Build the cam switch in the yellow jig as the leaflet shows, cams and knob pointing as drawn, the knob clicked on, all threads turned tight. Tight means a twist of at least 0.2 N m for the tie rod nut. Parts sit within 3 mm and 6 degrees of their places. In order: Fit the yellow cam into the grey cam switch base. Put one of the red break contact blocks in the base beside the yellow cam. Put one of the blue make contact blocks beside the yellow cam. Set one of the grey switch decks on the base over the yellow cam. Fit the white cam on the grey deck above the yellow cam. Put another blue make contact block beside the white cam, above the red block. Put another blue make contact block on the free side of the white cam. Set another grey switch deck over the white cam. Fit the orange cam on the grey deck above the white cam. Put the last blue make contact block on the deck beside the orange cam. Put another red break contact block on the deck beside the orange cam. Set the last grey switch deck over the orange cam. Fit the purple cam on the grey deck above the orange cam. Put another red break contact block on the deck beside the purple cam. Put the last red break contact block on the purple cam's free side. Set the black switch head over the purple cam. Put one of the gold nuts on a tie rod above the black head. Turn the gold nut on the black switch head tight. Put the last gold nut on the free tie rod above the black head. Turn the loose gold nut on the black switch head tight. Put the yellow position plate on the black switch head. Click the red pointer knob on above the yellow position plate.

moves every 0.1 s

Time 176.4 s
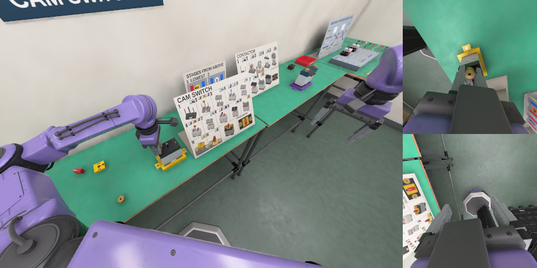C550 R605584322500600500565500424094e624541241 L454618326500600500494500600024e381579289

hold
hold
hold
L501500500500475500510
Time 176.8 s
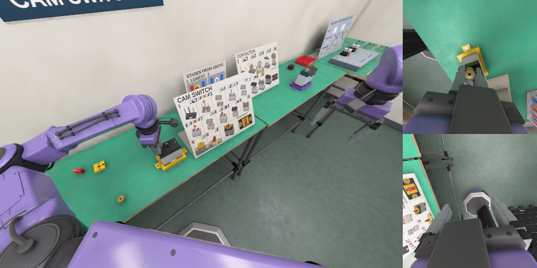C550 R605584322500600500565500424094e624541241 L454618326500600500495500600024e381579289

L501500500500450500508
L500500500500431500500e498492498
L500500500500426500500
L500500499500425500500
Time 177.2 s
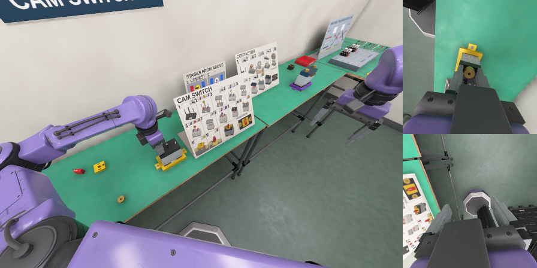C550 R605585322500600500565500424094e624541241 L454619326500600500435500576032e380577289

L500500500500424500500e499494499
L500500500500424500500
L500500500500424500500
L500499500500425501500
